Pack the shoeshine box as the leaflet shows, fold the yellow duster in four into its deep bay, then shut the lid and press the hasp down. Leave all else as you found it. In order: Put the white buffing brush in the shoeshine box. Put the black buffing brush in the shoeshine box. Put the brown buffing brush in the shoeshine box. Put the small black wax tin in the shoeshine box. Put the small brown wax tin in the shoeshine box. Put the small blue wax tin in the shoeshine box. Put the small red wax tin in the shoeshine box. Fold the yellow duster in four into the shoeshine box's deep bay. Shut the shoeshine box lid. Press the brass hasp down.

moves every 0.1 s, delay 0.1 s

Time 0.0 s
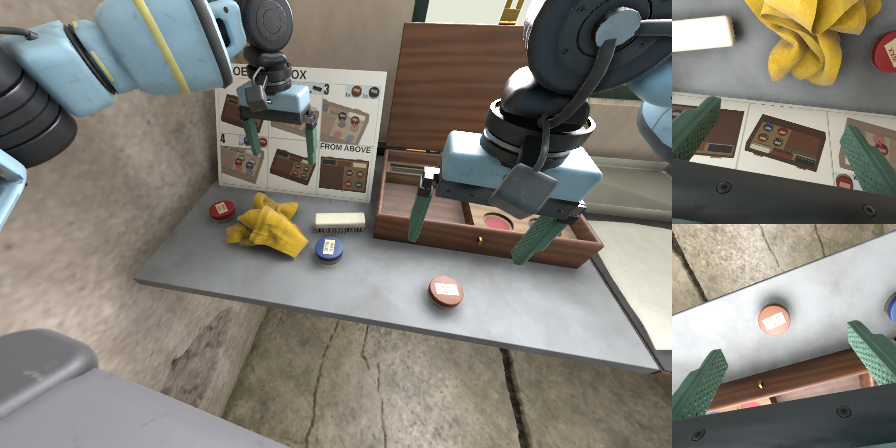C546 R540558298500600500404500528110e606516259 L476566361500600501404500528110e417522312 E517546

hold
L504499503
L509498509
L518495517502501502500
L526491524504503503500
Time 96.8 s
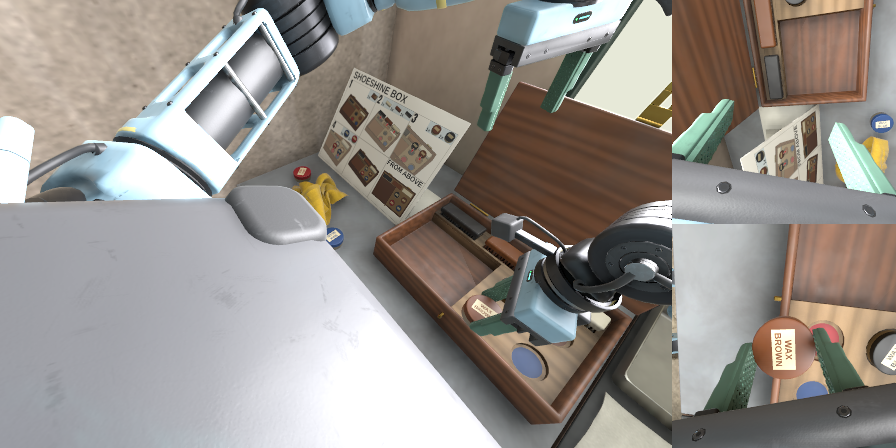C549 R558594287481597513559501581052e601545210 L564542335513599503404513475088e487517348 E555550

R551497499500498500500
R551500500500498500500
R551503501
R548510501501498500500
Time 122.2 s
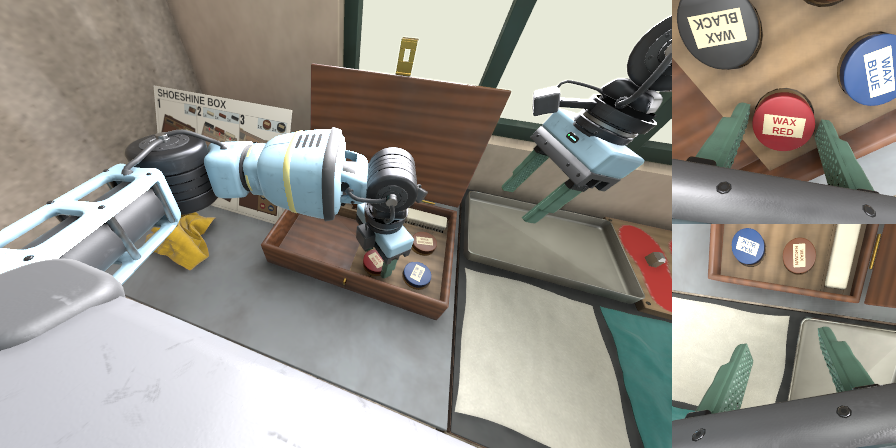C550 R575571323476597499497500600061e618535253 L522611319501600500542500409061e444556323 E520550

L500473500
L500469500
L500467500
L500474500
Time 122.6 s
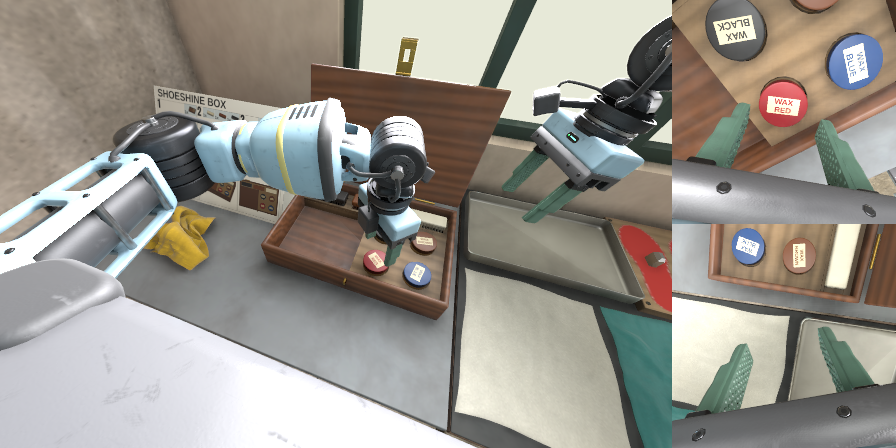C550 R575571323476597499497500600061e618535253 L521599319501600500542500409061e444550323 E520550

L500483500
L500492500
hold
hold
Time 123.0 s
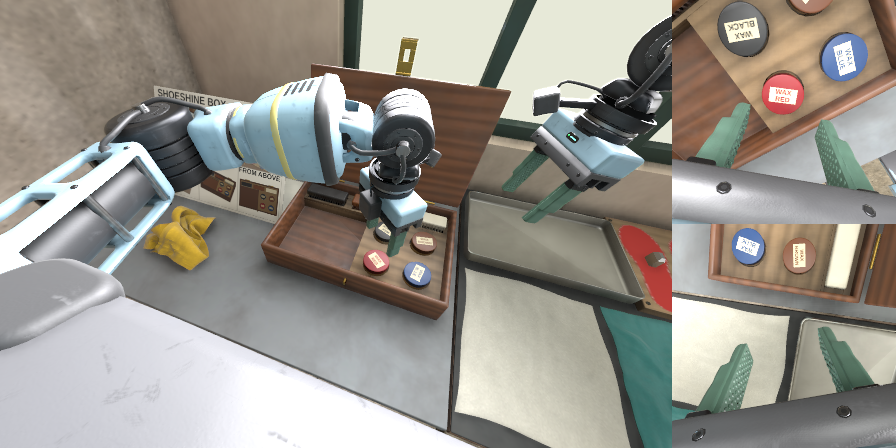C550 R575571323476597499497500600061e618535253 L521592319501600500542500409061e444546324 E520550

R500499500 L500499500
R500492500e498501501 L500493500e501495499
R500482500501500500500e496497501 L500483501e501489497
R500475500e494490500 L500476501501500500500e501484495
R500475500e493486500 L500476500e501483493
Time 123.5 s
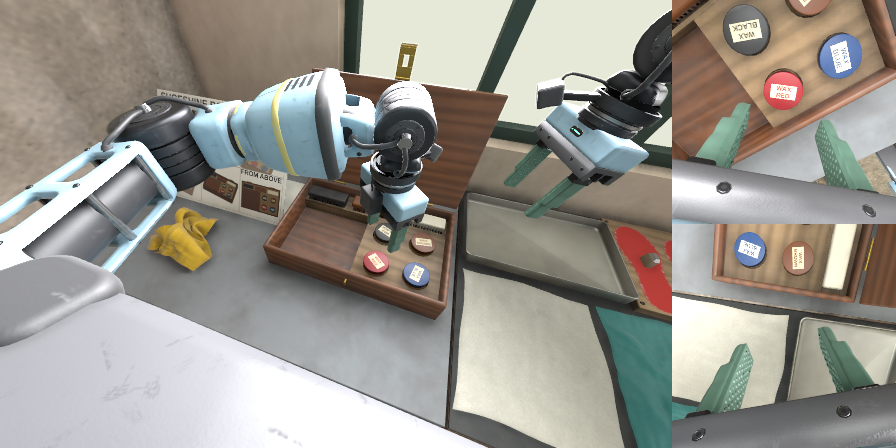C550 R576569324476597500497499600061e617538255 L522591321501600501542500409061e445547325 E520550

R500481500e492486499 L500481500e501484492
R500490500e493489498 L500489500e500487492
R500501500499500500500e495499500 L500499499499500501500e500497495
R500506500 L499505499
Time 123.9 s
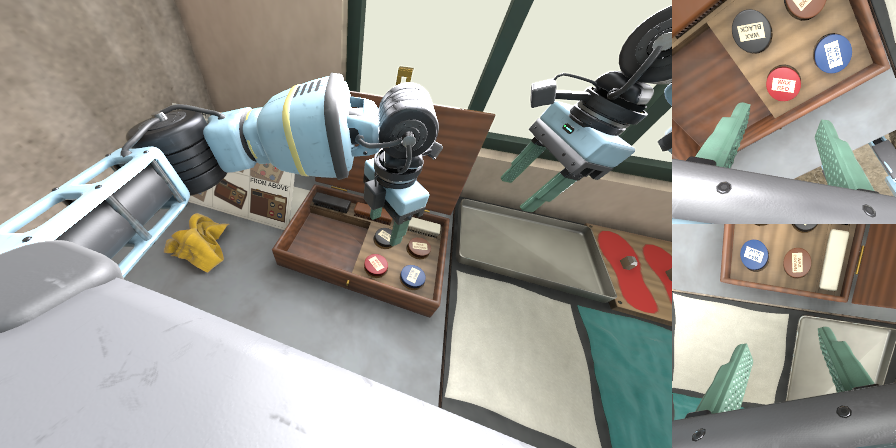C550 R578572329476597500497499600061e616542260 L524594326501600501542501409061e447551327 E520550

L500503500499500500500
L500497501
hold
B500500501
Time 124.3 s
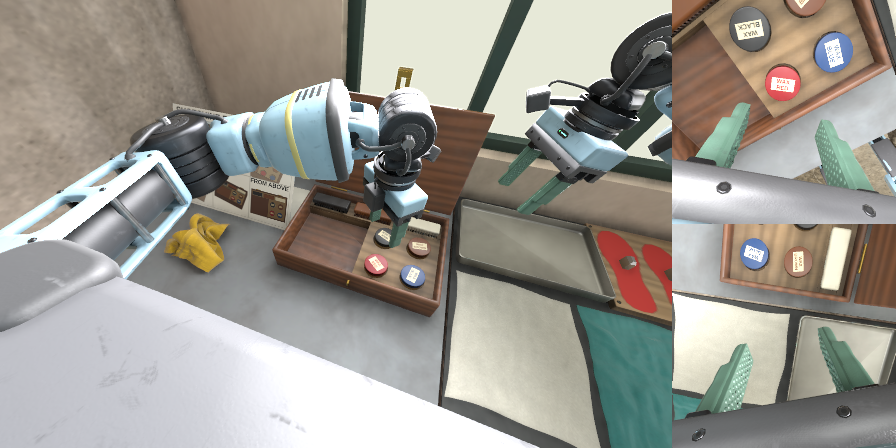C550 R578573329476597500497500600061e616543260 L524595325500600500542500409061e447551326 E520550

B500503509
B499507524
B497511541
B496514554
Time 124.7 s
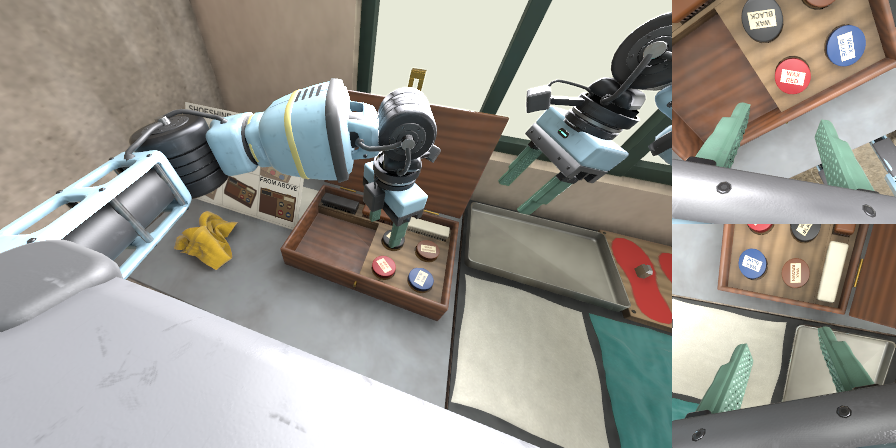C550 R577573329475597500497500600061e616543258 L523595325500600500542500409061e449551327 E520550

B495516562
B495517565
B495517564
B496515557
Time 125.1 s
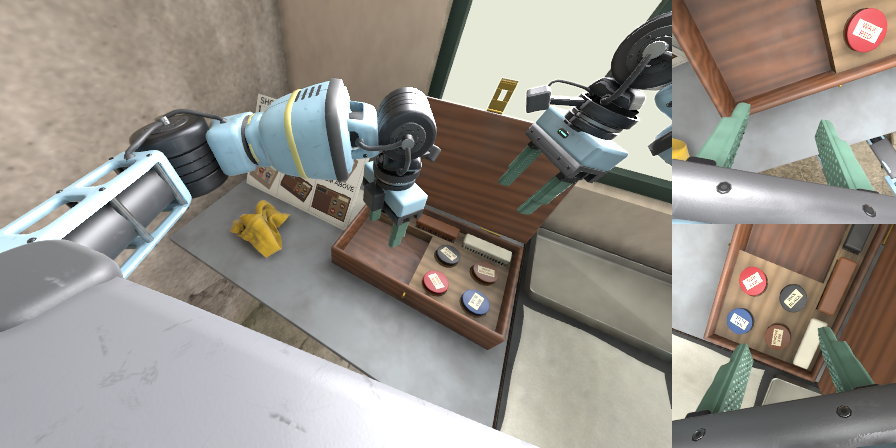C550 R577573329476597499497500600061e618543257 L524595325500600500542500409061e451551327 E520550

B497512546
B498508531
B499504515
hold
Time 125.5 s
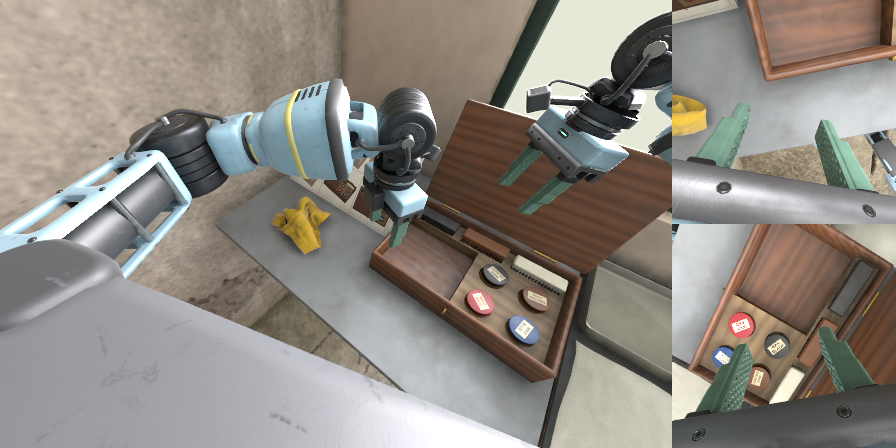C550 R578573329476597499497500600061e616543259 L524595325501600500542499409061e448551326 E520550

hold
hold
hold
hold
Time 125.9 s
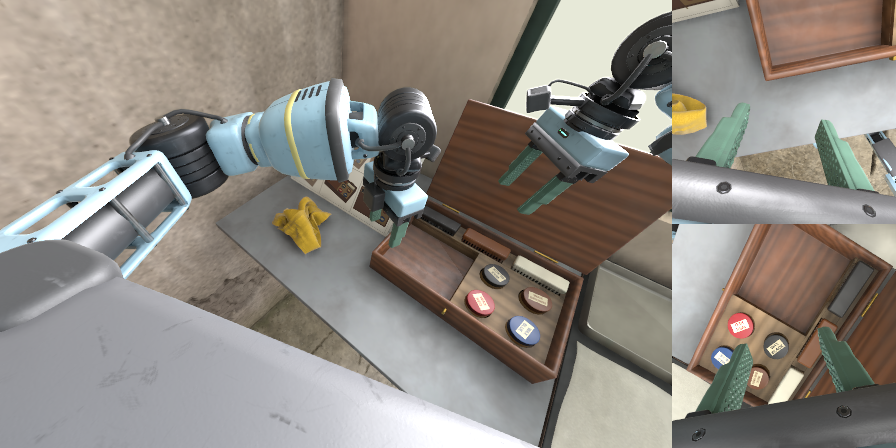C550 R578573329476597500497500600061e615543260 L524595325500600500542500409061e447551326 E520550

L496504507500498500471
L491509515500495500500
L483515526500491500500
L478518535500487500500
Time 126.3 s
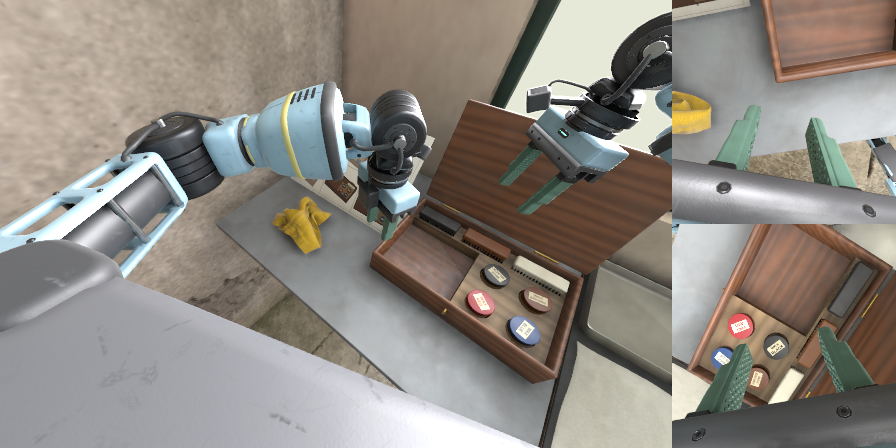C550 R577573329476597500497500600061e615543260 L521597330500600500546500411035e445552326 E520550

L475520541500484500500
L474519542500482500500
L473518543500482501500
L473516544500482501500
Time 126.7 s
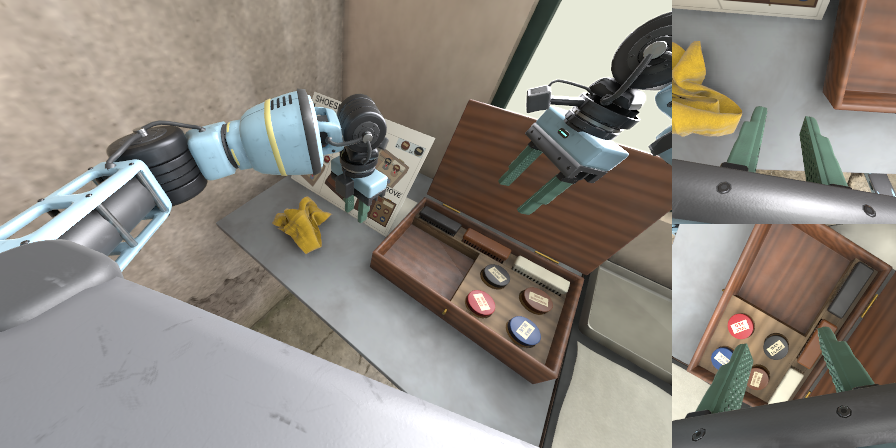C550 R578573329476597500497500600061e616543260 L512605345500600499564499423032e437555326 E520550

L473516543501482500500
L474517542501482500500
L476522538500483500500
L481527530500486500500
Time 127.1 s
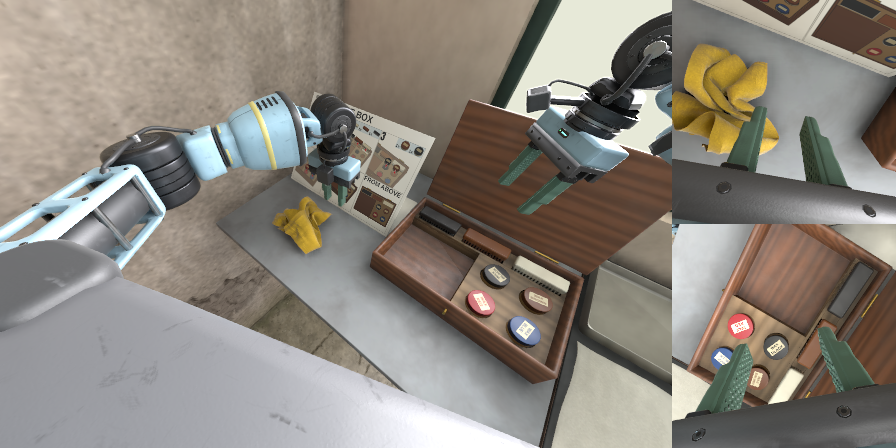C550 R578573329476597500497500600061e616543260 L500612364500600500583500444032e434557325 E520550

L489527517501491500500
L496521506501496500500
L500512501
hold
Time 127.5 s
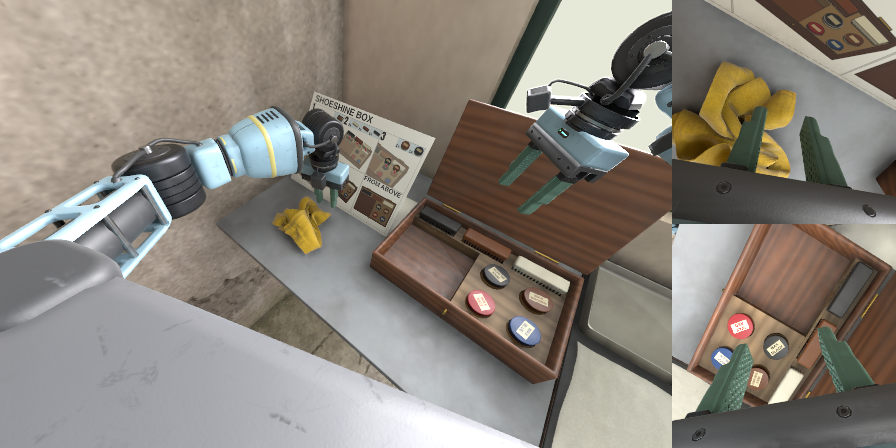C550 R578573329476597500497500600061e616543260 L495623373500600500590499457032e435562324 E520550

L501500500
hold
hold
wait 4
L501504500500496500496
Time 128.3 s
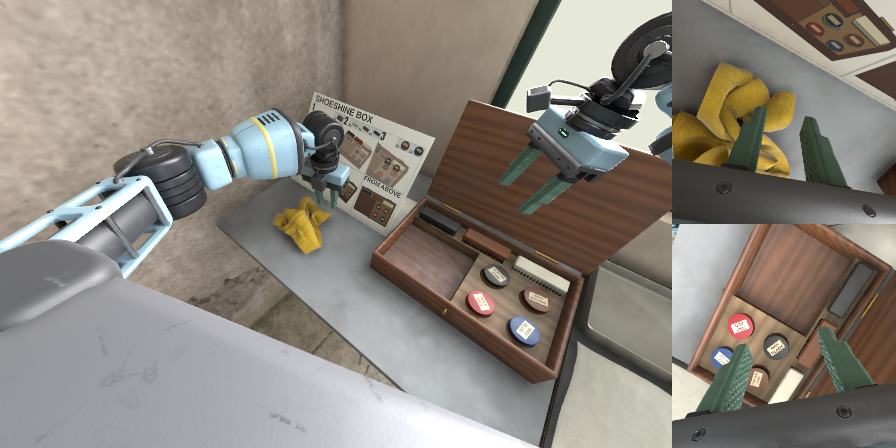C550 R578573329476597500497500600061e616543260 L495624373500600500590500457032e435562324 E520550

L501508500500492500500
L502510500500489501500
L501509501500485501500
L502509501500482500500
